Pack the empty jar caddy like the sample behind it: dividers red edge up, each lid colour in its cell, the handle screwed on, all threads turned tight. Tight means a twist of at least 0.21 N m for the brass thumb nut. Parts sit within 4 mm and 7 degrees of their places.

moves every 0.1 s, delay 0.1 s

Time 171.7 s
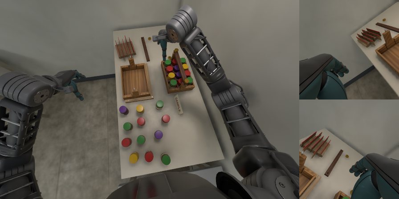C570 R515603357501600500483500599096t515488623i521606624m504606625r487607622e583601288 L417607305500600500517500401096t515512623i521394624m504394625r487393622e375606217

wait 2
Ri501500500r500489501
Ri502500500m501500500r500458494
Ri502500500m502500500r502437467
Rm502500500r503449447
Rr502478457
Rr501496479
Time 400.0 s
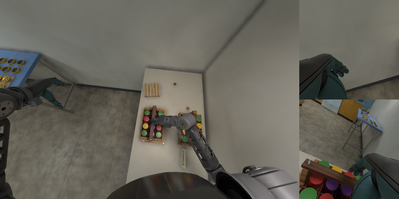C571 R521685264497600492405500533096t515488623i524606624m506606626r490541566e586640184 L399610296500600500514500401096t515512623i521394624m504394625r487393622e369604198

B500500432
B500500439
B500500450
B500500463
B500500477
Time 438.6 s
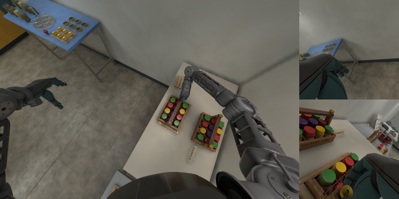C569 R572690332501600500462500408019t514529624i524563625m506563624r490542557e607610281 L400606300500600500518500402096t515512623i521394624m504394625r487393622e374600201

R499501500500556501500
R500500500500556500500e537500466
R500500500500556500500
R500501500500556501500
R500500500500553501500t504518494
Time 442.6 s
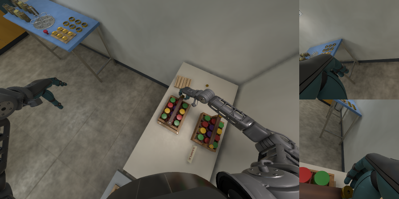C569 R571691332501600499432501573030t515524624i523569625m506569626r490540565e634608247 L400606300500600500518500402096t515512623i521394624m504394625r487393622e374600201

R501499502501467501500
R500499500500467501500
R499500499500462500500
R499500500501456500500
R499500501501451500500
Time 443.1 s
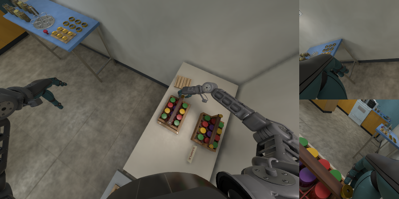C569 R572691332500600500403500523030t515524624i523569625m506569626r490540566e631608254 L400606300500600500518500402096t515512623i521394624m504394625r487393622e374600201

R499499500500449500500
R499499500500448500500
R500500500501448499500
R500500500501448499500e468495537
R500500500500448499500
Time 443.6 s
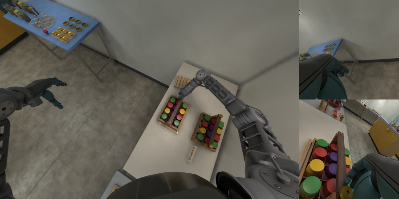C569 R572691332499600501424500435030t515524624i523569625m506569626r490540566e616612271 L400606300500600500518500402096t515512623i521394624m504394625r487393622e374600201

R501500501501447499500
R501501500501447498500
R501501500501448498500
R501501501501449499500e489492513
R501500500501461499500
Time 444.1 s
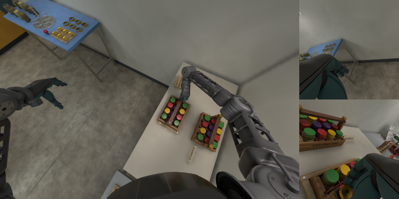C569 R572691332499600500510500400030t515524624i523569625m506569626r490540566e602610284 L400606300500600500518500402096t515512623i521394624m504394625r487393622e374600201

R501500500500482499500
hold
R500501500500500500500
R500500500t500501500i500499500m500498500
Rt500505500i500495500m500494500
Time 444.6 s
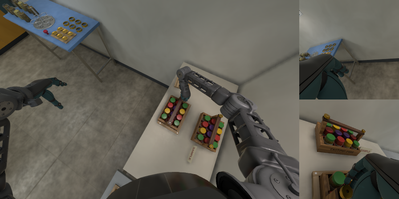C569 R572690332500600500535500406030t515524624i523569625m506569626r490540566e601608286 L400606300500600500518500402096t515512623i521394624m504394625r487393622e374600201

hold
R500501500t500505500i500495500m500494500
Rt500499500i500495500m500494500
Rt500504499i500498499m500498499
Rt501513497i499495498m500495497r500500498
Rt502521494i499493497m500493496r500500497
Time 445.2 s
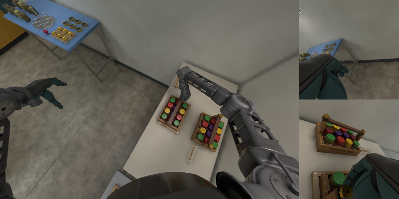C569 R572691332500600500535500406021t515527624i524564625m506562625r490540565e601608286 L400606300500600500518500402096t515512623i521394624m504394625r487393622e374600201

Rt503521493i499492497m500492496
Rt503521493i499491497m500491496r500500497
Rt503520494r500500497
R501500499500503500500
R501500500500508500500r500501497
R501500500500516500500
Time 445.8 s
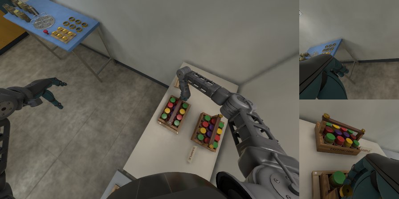C569 R572691332500600500532500405019t515529624i524563625m507562625r490540560e601608286 L400606300500600500518500402096t515512623i521394624m504394625r487393622e374600201

R500500500500526500500
R500500500500537500500r500501498
R500500500499548500500
R501500500499554500500
R500500499499556501500i498490498r500501499e530504475
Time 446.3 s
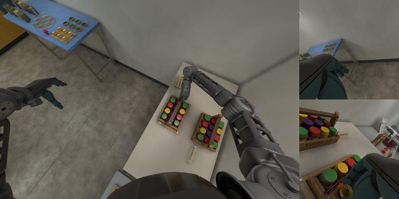C569 R572691333500600500468500405019t515529624i524563625m507562625r490542557e606611280 L400606300500600500518500402096t515512623i521394624m504394625r487393622e374600201

R500500499500556501500
R500500499500556501500
R500500499500556501500
R500500499499556501500e536492461
R500500499499553501500
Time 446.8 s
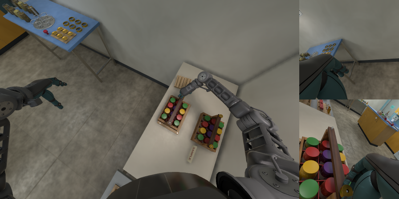C569 R572691333500600500405501468019t514529624i524563626m507562625r490543556e621611266 L400606300500600500518500402096t515512623i521394624m504394625r487393622e374600201

R500500499500549500500t505520494
R500501499500545500500
R499501499501539500500
R499500499501535500500e509497483
R498500498500533501500e501512477
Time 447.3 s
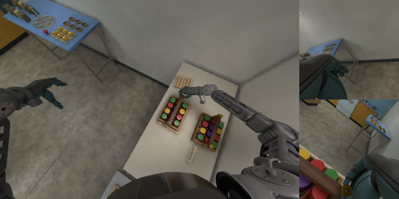C569 R572691333501600500418501557019t516529624i524564626m507562625r490543556e635605251 L400606300500600500518500402096t515512623i521394624m504394625r487393622e374600201

R498501499500534501500e491529468
R498501499500536500500e482538464
R498500499500538500500
R499501500500543500500
R499501500500551500500
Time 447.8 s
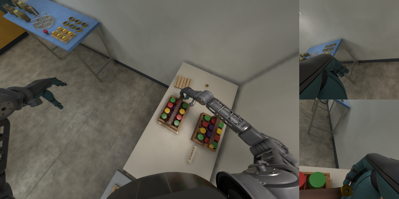C569 R572691332500600499470501595019t516529624i524564626m507562625r490543556e625623234 L400606300500600500518500402096t515512623i521394624m504394625r487393622e374600201

R499500500500556499500
R499500500500557499500
R499500500500557499500
R499500500499556499500e432523516
R499500501499540499500
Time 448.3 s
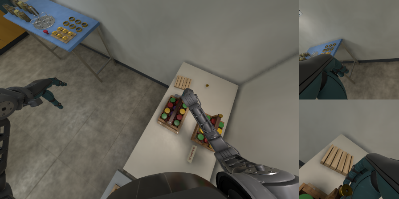C569 R571691332499600500556500583019t517529624i524563626m507561625r490543556e597641229 L400606300500600500518500402096t515512623i521394624m504394625r487393622e374600202

R499500501499518499500t501520493i498490496m499493497
hold
hold
R499500501500496500500t502519494i499491497m500494498
R499499501500492500500t501509498i500496499m500497499
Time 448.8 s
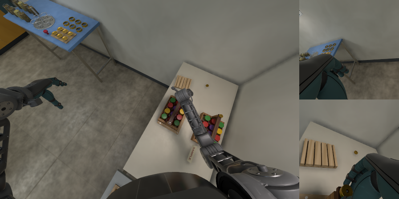C569 R571691333500600500582500557019t515528624i523563625m506561625r490543556e585644233 L400606300500600500518500402096t515512623i521394624m504394625r487393622e374600201

R499499501500484500500t500499500i500501500m500501500
R499499502500474500500t500497500i500502500m500503500
R499500501500461500500t500496500i500504500m500505500e545486490
R499500501501452500500
R500500500501447500500
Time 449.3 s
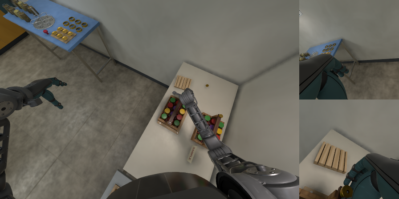C569 R571691333500600500554500584025t516525624i524566625m506565625r490543556e597641229 L400606300500600500518500402096t515512623i521394624m504394625r487393622e374600201

R499500500501446500500i500501500m500502500r500499503e565460511
R499499500500449500500t499500500i500501500m500502500r500498506
R500499500500452501500r500497507
R499500500500457501500t499501500r500499506
R501500501500462501500r500500504
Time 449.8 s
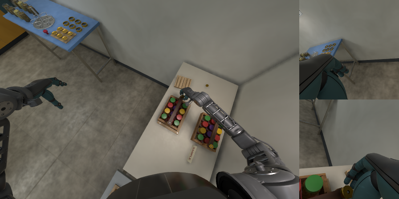C569 R571691332501600500464500593030t515524624i524569625m506568625r490540562e627620236 L400606300500600500518500402096t515512623i521394624m504394625r487393622e374600201

R501500501500465501500m501501500
R502500501500466501500
R501500500500466500500
R499499500500466500500
R498499500500462501500
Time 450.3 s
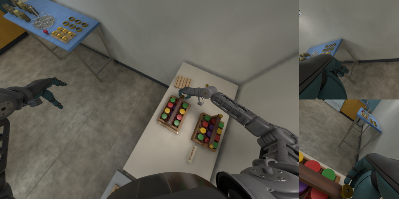C569 R572691332501600500415501553029t515524624i524569625m507569625r490540565e633608250 L400606300500600500518500402096t515512623i521394624m504394625r487393622e374600202

R499500500500454500500
R499500500501448500500
R499500500501446500500
R500500500500446500500
R500500500500446499500
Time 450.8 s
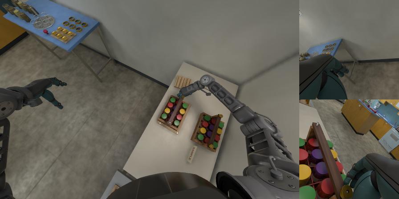C569 R572691332499600501404500472029t515524624i524569625m507569625r490540565e621613264 L400606300500600500518500402096t515512623i521394624m504394625r487393622e374600202

R500500500501446499500e468492538
R500500500501447499500
R501500501500457498500
R500501500500477498500
R501501499500493499500
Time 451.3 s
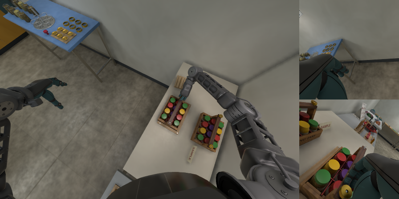C569 R572691333499600500465500406030t515524624i524569625m507569625r490540565e605611281 L400606300500600500518500402096t515512623i521394624m504394625r487393622e374600201

hold
hold
R501500500t500505500i500496500m500496500
R502500499
Rt500502500i500496500m500496500
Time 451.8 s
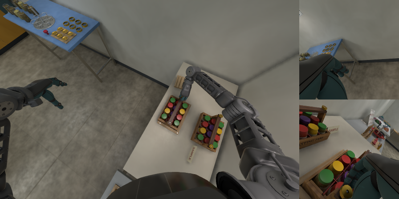C569 R573691332500600500471500404026t515526625i524567625m507567625r490540565e605611281 L400606300500600500518500402096t515512623i521394624m504394625r487393622e374600201

Rt500499500i500495500m500495500
R500500500500505500500
R500500500500511500500i500495500m499500500
R501500500500520500500t501505499i500499499m499498499
R500500501500530500500t501513497i499496498m499495498r500500498
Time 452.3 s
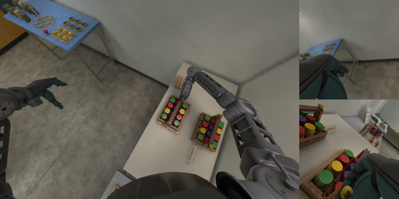C569 R573691332500600500461500408023t514525625i524561626m506564625r490540565e607611279 L400606300500600500518500402096t515512623i521394624m504394625r487393622e374600201

R500500501500541500500t502519495i498493497m500491497r500500497e525502479
R500500501500550500500t501514496i499494498m500492497
R500499501500555501500t501512497r500500497
R500500501500556501500t501513496i499492498m500491496r500500497
R501500501500555500500t501516496m499490496e533490463
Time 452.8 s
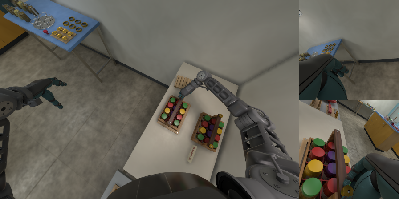C569 R572691332500600500409500459019t515529624i524561625m506564625r490541562e620612267 L400606300500600500518500402096t515512623i521394624m504394625r487393622e374600202

R501499502500554500500t501518494i498491497m499489495r500501497
R502500502500548500500m499489496
R502500501500541500500r500501497
R502500501501536500500t501517495e511495481
R502500501501535500500e503510476
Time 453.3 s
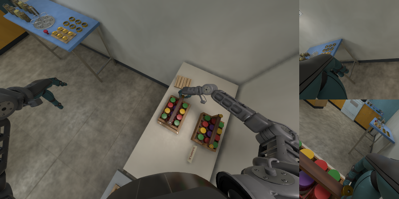C569 R572691332501600499412501547018t515530624i524562625m506564625r490542558e633606252 L400606300500600500518500402096t515512623i521394624m504394625r487393622e374600201

R502500501500535500500t500517495r500501499e493525469
R503500501500535500500t500516495e485533466
R503500501500538499500t499511497i499493498m500492497r500501499
R503500501500543499500t499513496i499492498m500490496
R503500500500548499500t499516495i498491497m500489496
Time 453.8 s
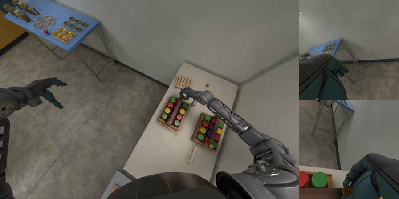C569 R571691332499600499458500591019t516529624i524562625m506564625r490543556e629618237 L400606300500600500518500402096t515512623i521394624m504394625r487393622e374600201

R504500500500552499500t499514495i498492497m500490496
R503500500499555499500t499516495i498491497
R502500500499556499500t500518494m499489495
R501500499499556499500t500518495m499489496
R500500499499555499500t500516495i499493497m499490496e451512527
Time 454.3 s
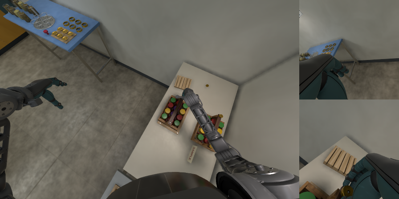C569 R572691333499600500550501587019t515529624i524561625m507564625r490543556e597641227 L400606300500600500518500402096t515512623i521394624m504394625r487393622e374600201

R500500499499555499500t500517495i498492497e471502540
R500499499499555499500m500489495e471498543
R499499499499547499500t499513497i499494499m500492497
R499499499499526500500
Rt500515496i499493498m499490496
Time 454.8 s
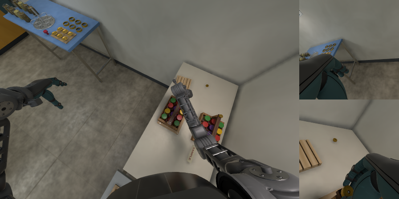C569 R572690333500600500600500502019t514529624i524561625m507565625r490543556e574643245 L400606300500600500518500402096t515512623i521394624m504394625r487393622e374600201

Rt501516495i498492497m499488495
Rt501517494i498491497
R499500499500498500500t501511497i499495498m500493497
R500500499500495500500t500502500i500499500m500499500
R501500498500490500500t500498500i500502500m500502500
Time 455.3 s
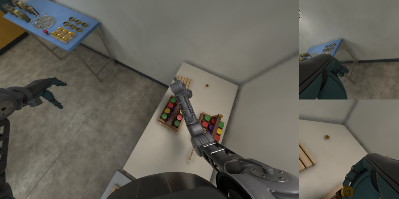C569 R572690333500600500600500500019t514529624i524561625m506565625r490543556e574643245 L400606300500600500518500402096t515512623i521394624m504394625r487393622e374600201

R501500499500481500500t499496500i500504500m500504500
R501500499500471500500t499496500i500504500m500505500e531500483
R501500500500460500500i500503500m500503500
R501500501501454500500
R500500501501452501500i500503500r500499502e554486478
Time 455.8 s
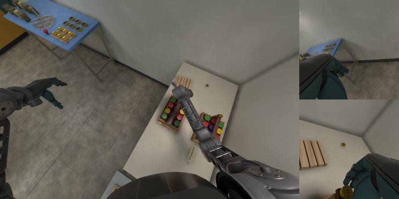C569 R573691333501600500588500548029t514524625i525566625m506570625r490543556e591642236 L400606300500600500518500402096t515512623i521394624m504394625r487393622e374600201

R499500500500451501500r500498505
R500499500500451500500t501501500i499502500r500497506
R499499500501451500500r500499506e556468497
R499499500501451501500r500500505
R499500500501451501500
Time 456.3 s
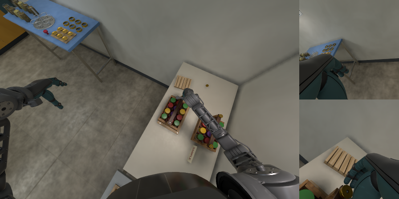C569 R572691332501600500528500596030t515524625i524569625m506569625r490540562e614632232 L400606300500600500518500402096t515512623i521394624m504394625r487393622e374600201

R499500501500451501500r500500502
R499499501500454501500
R501498501501460501500
R501499500501465501500r500500501
R501499501500472501500e508475524
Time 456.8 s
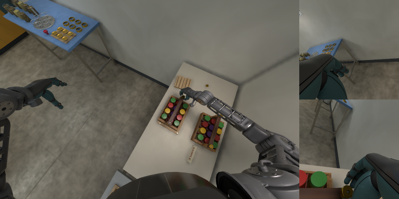C569 R572692332501600500447501585030t515525625i524569625m506569625r490540565e634609244 L400606300500600500518500402096t515512623i521394624m504394625r487393622e374600201

R501498502500485501500
hold
hold
hold
R500501500t500506500i500495500m500495500
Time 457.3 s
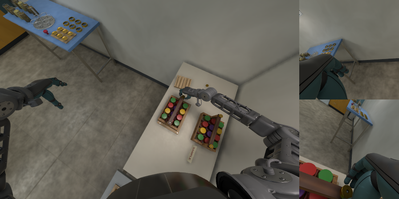C569 R573691332500600500428500569030t515525625i524569625m506569625r490541566e636603250 L400606300500600500518500402096t515512623i521394624m504394625r487393622e374600201

R499501499
R499501499i500495500m500495500
Rt500499500i500495500m500495500
Rt501503499i500499500m500499500
R499500500500501500500t502516495i499495498m500494497r500500498
